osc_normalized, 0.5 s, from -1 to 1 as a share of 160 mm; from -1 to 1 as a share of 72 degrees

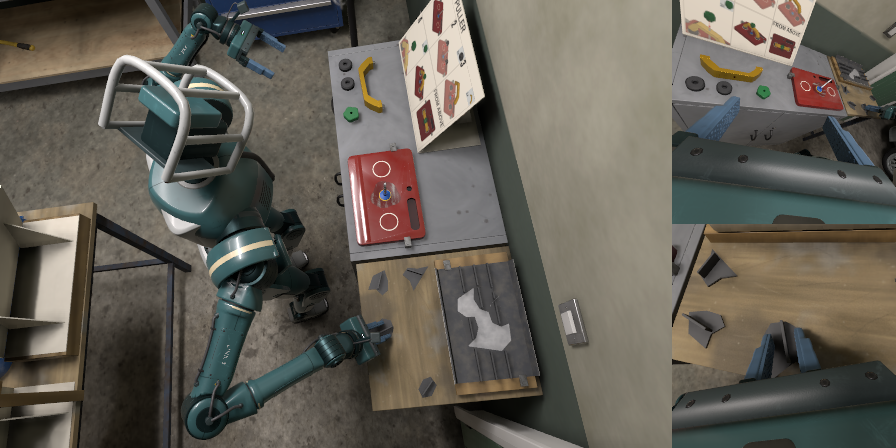R 259 -437 22, 66 3 -75, 4 -100 0, 28. L 294 331 249, 62 -59 -52, -53 -80 28, 110. Base. Camera 224 -544 1269, 3 33 -94, 91 -39 -11

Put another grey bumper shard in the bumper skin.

[-0.001, -0.002, -0.003, 0.000, 0.000, 0.000, 1.00, 0.000, 0.000, 0.000, 0.000, 0.000, 0.000, -1.00, 0.000, 0.000, 0.000]
